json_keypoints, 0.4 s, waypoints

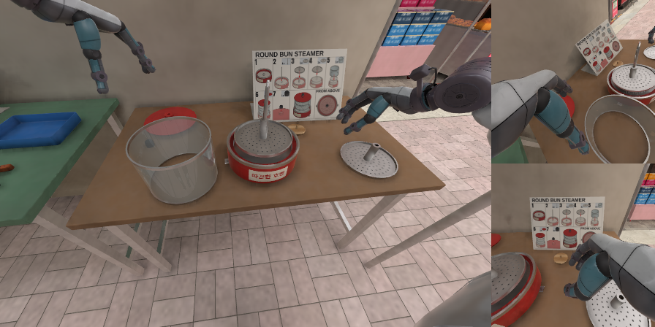R 586 -513 162, 27 45 -85, 87 -50 1, 46, tips 21 25 153, 34 92 155, 9 91 154. L 802 72 315, -13 -12 -98, -71 70 1, 119, tips 21 14 152, 30 -130 154, 6 -130 154. Base. Camera 252 -30 489, 64 -26 -73, -37 -93 0
{"right": {"points": [553.6, -567.1, 264.2, 557.5, -496.5, 161.8, 614.8, -529.5, 162.5], "thumb": [21.4, 25.1, 153.5], "index": [33.9, 91.7, 154.5], "middle": [9.4, 91.5, 154.3]}, "left": {"points": [817.6, 86.5, 432.7, 752.7, 121.0, 315.2, 851.6, 23.4, 314.0], "thumb": [21.4, 13.5, 151.9], "index": [29.9, -129.6, 153.6], "middle": [5.8, -130.1, 154.5]}, "base": [0.0, 0.0, 0.000]}

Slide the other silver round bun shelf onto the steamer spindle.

{"right": {"points": [483.8, -696.8, 216.0, 500.6, -623.6, 116.6, 551.9, -666.0, 116.3], "thumb": [21.5, 25.2, 153.5], "index": [33.3, 92.4, 154.5], "middle": [9.3, 90.9, 154.6]}, "left": {"points": [817.5, 86.5, 433.1, 752.5, 121.2, 315.6, 851.4, 23.6, 314.3]}, "base": [0.0, -0.1, 0.000]}
